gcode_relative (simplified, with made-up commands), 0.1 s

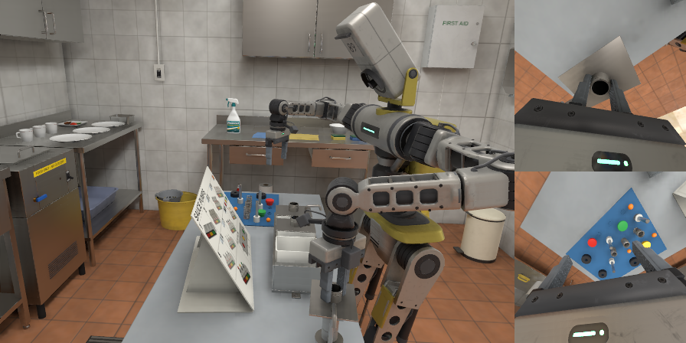R 311 -380 232, 0 0 -100, 67 74 0, 110. L 360 420 162, 0 0 -100, -91 -42 0, 33. Base. Camera 629 1033 607, -16 -94 -29, -99 16 2

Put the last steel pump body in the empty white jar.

T2 G91 G1 X-0.3 Y-23.0 Z15.8 A0.0 B0.0 C-6.6 S23.3
